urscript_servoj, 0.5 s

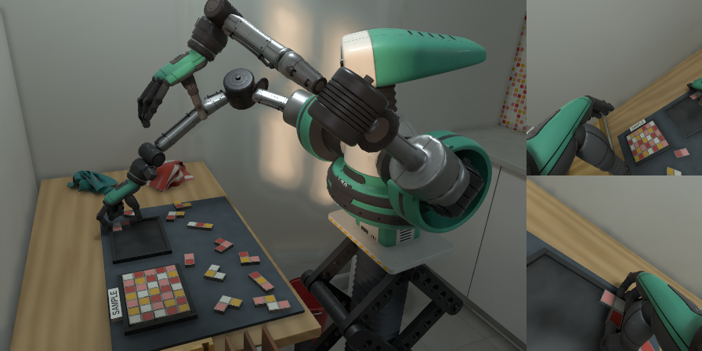R joints -58 125 34 84 98 -23 29, 605 -365 23, 0 10 -99, 100 -1 0, 27, tips 16 18 107, 16 76 108, 6 45 63, -10 43 56, -22 41 51. L joints 131 5 -83 73 -94 96 -113, 489 -87 407, 0 0 -100, -100 0 0, 96, tips 15 12 123, 21 -106 124, 4 -106 125, -13 -107 122, -28 -104 102. Torso joints 257. Base. Camera 652 770 648, -36 -85 -39, -92 38 2
servoj([-1.0070, 2.1854, 0.6008, 1.4608, 1.7026, -0.4019, 0.5053]) # right
rq_move(183) # right
set_thumb([0.016, 0.018, 0.107]) # right
set_index([0.016, 0.076, 0.108]) # right
set_middle([0.006, 0.045, 0.063]) # right
set_ring([-0.010, 0.043, 0.056]) # right
set_little([-0.022, 0.041, 0.051]) # right
servoj([2.2891, 0.0885, -1.4523, 1.2688, -1.6402, 1.6717, -1.9661]) # left
rq_move(0) # left
set_thumb([0.015, 0.012, 0.123]) # left
set_index([0.021, -0.106, 0.124]) # left
set_middle([0.004, -0.106, 0.125]) # left
set_ring([-0.013, -0.107, 0.122]) # left
set_little([-0.028, -0.104, 0.102]) # left
set_torso([0.257])
set_base([0.000, 0.000, 0.0000])

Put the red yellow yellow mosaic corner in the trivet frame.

servoj([-0.9280, 2.2056, 0.5505, 1.4969, 1.6446, -0.4345, 0.5727]) # right
rq_move(157) # right
set_thumb([0.015, 0.011, 0.112]) # right
set_index([0.015, 0.083, 0.113]) # right
set_middle([0.006, 0.044, 0.071]) # right
set_ring([-0.010, 0.041, 0.061]) # right
set_little([-0.021, 0.039, 0.057]) # right
servoj([2.2886, 0.0904, -1.4522, 1.2709, -1.6402, 1.6714, -1.9657]) # left
